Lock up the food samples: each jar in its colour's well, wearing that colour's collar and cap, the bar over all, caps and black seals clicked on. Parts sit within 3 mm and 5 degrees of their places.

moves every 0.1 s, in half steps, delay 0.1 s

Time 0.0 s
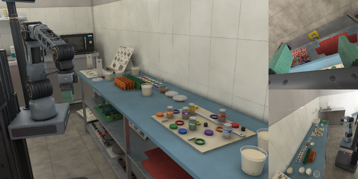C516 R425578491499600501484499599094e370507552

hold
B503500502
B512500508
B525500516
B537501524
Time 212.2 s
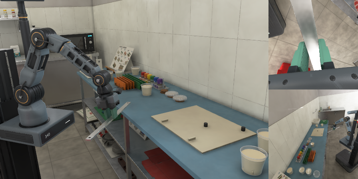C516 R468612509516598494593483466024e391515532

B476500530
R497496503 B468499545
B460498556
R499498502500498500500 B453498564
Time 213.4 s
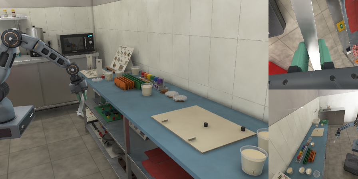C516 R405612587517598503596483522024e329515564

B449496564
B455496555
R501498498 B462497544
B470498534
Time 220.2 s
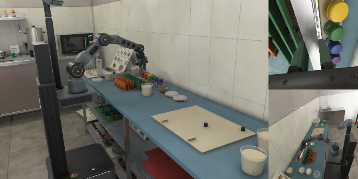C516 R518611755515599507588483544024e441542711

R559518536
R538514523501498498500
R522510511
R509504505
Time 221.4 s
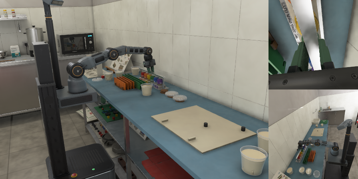C516 R531618762516598508589483543024e450564716

R500520500
R500520500
R498512499
R498506499
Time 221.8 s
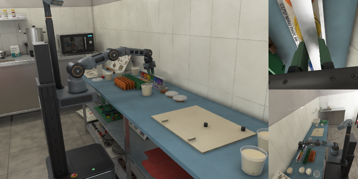C516 R531623762516598508589482543024e450565716

hold
hold
R498500499500500500512
hold
hold
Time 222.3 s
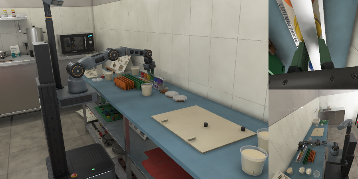C516 R531623762516598508588482543024e450565716

hold
hold
hold
hold
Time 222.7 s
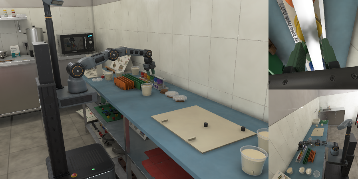C516 R531623762516598508589482543036e450565716

hold
R500494500
R500482500
R498470490503506503500
R494464473508518507500
R491468458513526509500
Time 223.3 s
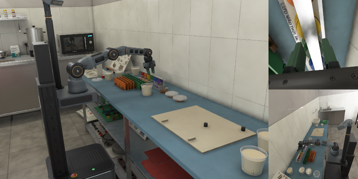C516 R530619760515599508590483540036e449560714

R491476452515530510500
R491484450515532510500
R491488450515532507500
R492488448516530506500
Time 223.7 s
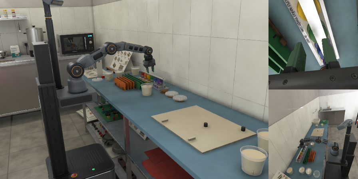C516 R528614749511598517598486514036e447547706

R493490447517530504500
R496492446517532504500
R495492445517532504500
R495492445516532503500
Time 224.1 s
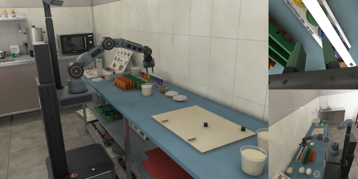C516 R527612739513596526599489492036e444538698

R495492445517532502500
R496494446518530500500
R498494445517530499500
R496496444515532497500
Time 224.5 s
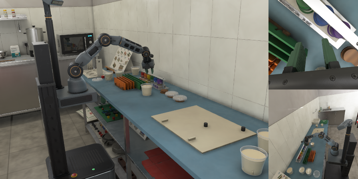C516 R526610726520591535593493465036e440531691

R495496442515532497500
R495496442517532496500
R496496444515530495500
R496498444515530495500
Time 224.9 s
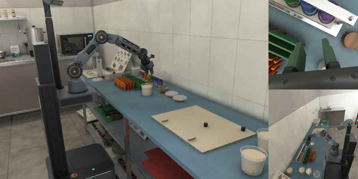C516 R525609715530587539584495446036e435526684

R496498444517532493500
R496500444515532492500
R495500442514530491500
R495500451511526494500
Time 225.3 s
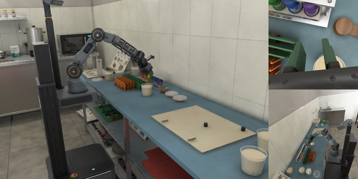C516 R524609702546579540567499426036e431522679

R496500465507520495500
R497502482503512497500
R499500492
hold
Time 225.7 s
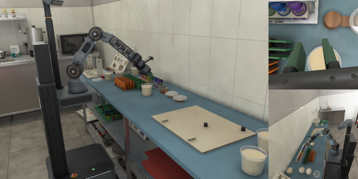C516 R524609697552577538559500419036e429521678

hold
hold
B498500503
B493500510
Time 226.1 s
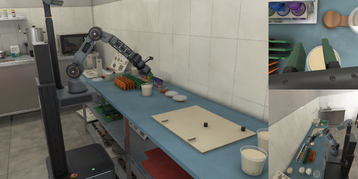C516 R523609697551577538560500420036e429521678

B486500521
R497498503 B478499532
B470499542
B463498550
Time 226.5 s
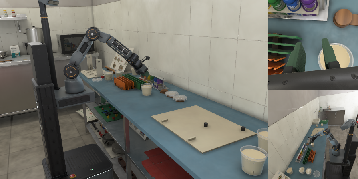C516 R511609708547577543568500426036e420521679

B457498558
R499500502 B453497566
B449497572
B445496577
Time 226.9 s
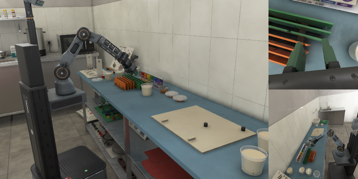C516 R487609723539577551579500439036e401521678

B443496579
B443496580
B444496579
R500500500 B445496578
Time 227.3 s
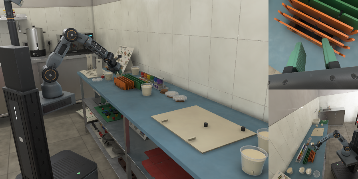C516 R446609737524577559593499462036e378521672

B447496575
B451496569
B456497561
B461498552
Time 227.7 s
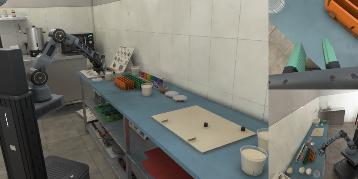C516 R417609740513577562598499480036e360521662

R503500500 B467498544
B475498536
R503502500 B483499524
B490499512
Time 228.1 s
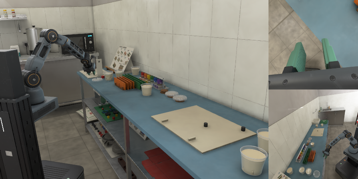C516 R400609739506577564600499491036e351521655

B495499503
R502500501 B493499493
B486499481
B477500468
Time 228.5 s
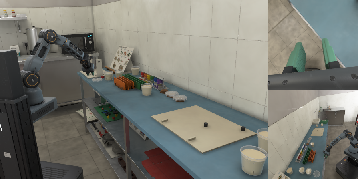C516 R402609732508577563599500488036e351521651

R501498496 B469501454
R503498497 B462502442
R501498496 B456502433
B451503426
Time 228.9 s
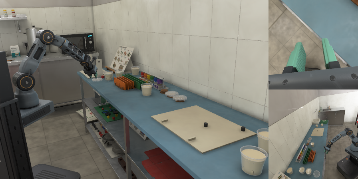C516 R414609706516577562597500475036e352521631

R500500497 B446504419
B443505415
B441505415
B441506416
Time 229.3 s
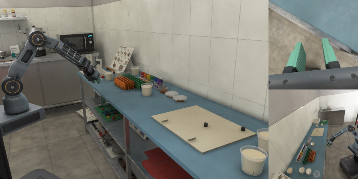C516 R426609658530577556589500454036e349521600

B442506418
B444505422
B447505429
B451504434
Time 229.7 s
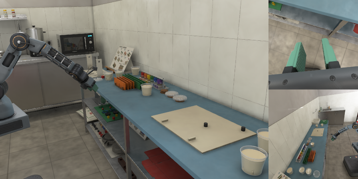C516 R426609609542577548575500434036e338521571

R502500501 B457504443
B464503454
B471502463
R500500503 B479502475
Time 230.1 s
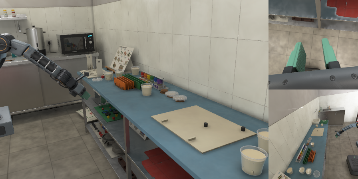C516 R420609577549577541564500423036e327521553

B487502485
R500502506
R500502503
hold
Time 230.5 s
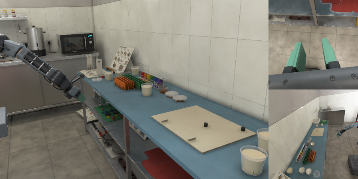C516 R418609573550577540563500422036e324521550

hold
hold
hold
hold
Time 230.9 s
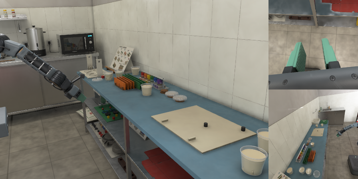C516 R418609573550577540562500422036e324521550

hold
hold
B500500500
B502500497
B507500489
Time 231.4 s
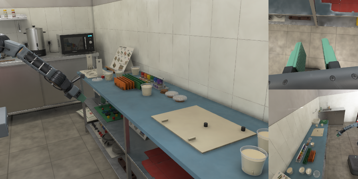C516 R418609572550577540562500422036e325521550

B514500476
B521499461
R503500497 B528498448
B533498438
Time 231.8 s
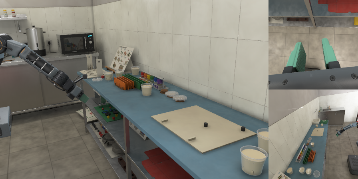C516 R426609566553577536557499418036e332521549

B538497431
B543496423
R500502497 B547495418
B549495416
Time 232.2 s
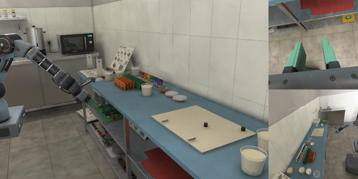C516 R443609542559577526541499409036e349521543

B551494415
B551494414
B551494417
B550495422
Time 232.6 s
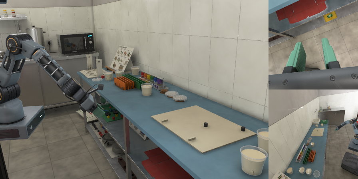C516 R458609501563577509514500401036e366521530

B548495426
B545495431
R500498500 B541496438
B536497448
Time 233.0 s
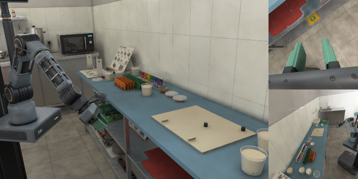C516 R463609472564577496494500400036e380521516

B530497456
R499500502 B524497464
B518498475
B511498486
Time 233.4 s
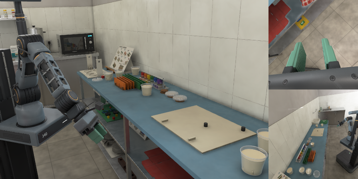C516 R463609451563577488481500402036e386521508

R502498504 B505498496
R500498503 B505498505
B511498515
B521499528
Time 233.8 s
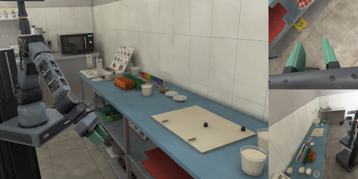C516 R466609450563577487481500402036e389521507

R503502500 B530500544
R504502501 B537501560
R503500503 B544502570
R503500503 B550503578
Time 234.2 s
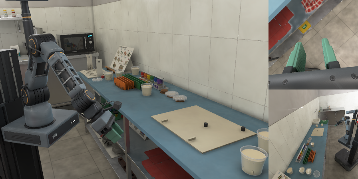C516 R488609459564577494491500400036e408521508

B555504584
B558505589
B561506591
B563507590
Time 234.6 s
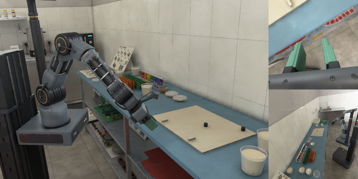C516 R526609487563577508514500401036e438521517

B563507587
B561507583
B557506577
B553506570
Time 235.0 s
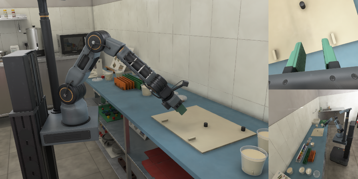C516 R560609527559577524538500407036e467521534

B548505561
B543504552
B535503540
R498498496 B527503531
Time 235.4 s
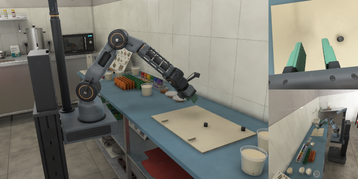C516 R579609561554577534554500416036e484521550

B518503521
B509502509
R500500497
hold
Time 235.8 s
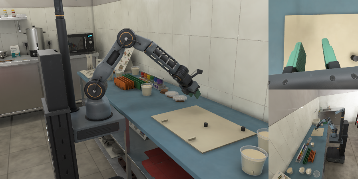C516 R584609571552577537558499419036e489521554

hold
R500500500
hold
hold
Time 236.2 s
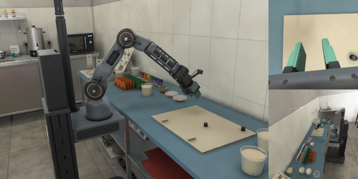C516 R584609571552577537558500419036e489521554

hold
hold
hold
R501500498500500500510 B500500500
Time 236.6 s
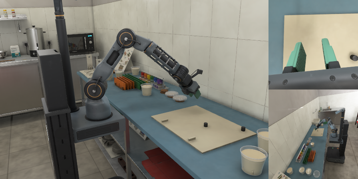C516 R584609571552577537558500419036e489521554

R509502492501502498500
R520502480501506498500
R540504463504512495500
R556506448504516493500
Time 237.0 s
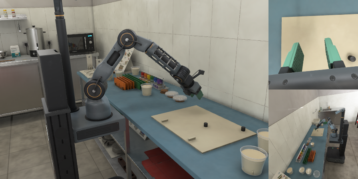C516 R588610567555575536555500416046e491523552

R568510437505518491500
R575510432505520491500
R577512429505522491500
R577512429504522490500
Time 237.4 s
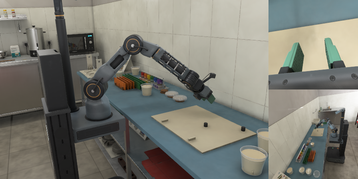C516 R604612553564571530542500409046e500531547

R576512428505522488500
R576512428505522488500
R576516431502522489500
R576516431502522489500
